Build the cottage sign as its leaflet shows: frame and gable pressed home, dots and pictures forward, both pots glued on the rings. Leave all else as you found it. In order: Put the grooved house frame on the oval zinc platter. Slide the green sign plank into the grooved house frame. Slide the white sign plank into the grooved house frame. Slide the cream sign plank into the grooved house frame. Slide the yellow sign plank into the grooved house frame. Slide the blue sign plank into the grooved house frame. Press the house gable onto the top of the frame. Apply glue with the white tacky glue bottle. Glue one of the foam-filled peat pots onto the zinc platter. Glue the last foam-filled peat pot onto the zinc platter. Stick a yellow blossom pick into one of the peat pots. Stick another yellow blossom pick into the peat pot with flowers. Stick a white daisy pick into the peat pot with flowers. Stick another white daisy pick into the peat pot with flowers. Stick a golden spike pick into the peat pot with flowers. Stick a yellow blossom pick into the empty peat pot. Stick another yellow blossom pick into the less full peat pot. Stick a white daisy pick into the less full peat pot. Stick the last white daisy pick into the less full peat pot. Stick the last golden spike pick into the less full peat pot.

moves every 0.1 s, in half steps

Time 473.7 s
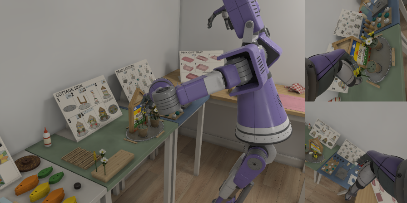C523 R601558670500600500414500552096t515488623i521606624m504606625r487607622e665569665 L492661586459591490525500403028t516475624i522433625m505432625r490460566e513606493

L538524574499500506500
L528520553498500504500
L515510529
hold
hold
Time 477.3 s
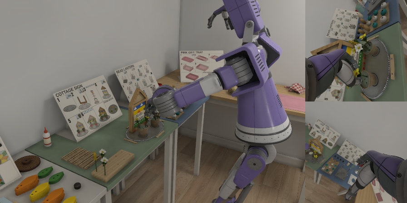C523 R601558670500600500414500552096t515488623i521606624m504606625r487607622e665569665 L494675598457589489525500403030t516477624i522432625m504431625r490460566e515615506

Lt500501500
Lt501501500i500497500m500498500
L500496500t500502500i500497500m500497500
L504474502t500504500i500497500m500496500
L508452501i501497500m501496500
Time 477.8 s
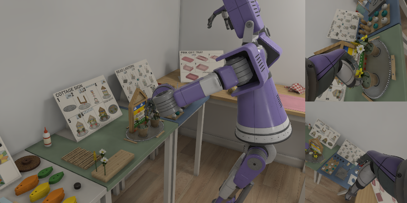C523 R601558670500600500414500552096t515488623i521606624m504606625r487607622e665569665 L495671598457589489525500403037t516480624i522428625m504427625r490460566e515614506

L504444496t499503500i501497500m501497500
L492446485i501497500m501498500
L474460459500500498500i501498500m501499500
L454472430e496462428
L445484415500500496500e503462417
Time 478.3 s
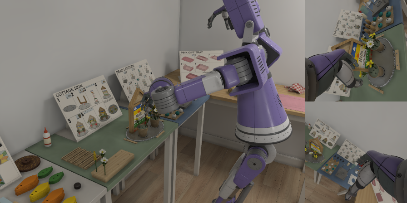C523 R601558670500600500414500552096t515488623i521606624m504606625r487607622e665569665 L488660587457590489524500403042t515482624i523425625m506424625r490460566e513606497

L444492409e511466416
L444496411502500498500
L442500410502500498500
L442502410
L442502410500500498500
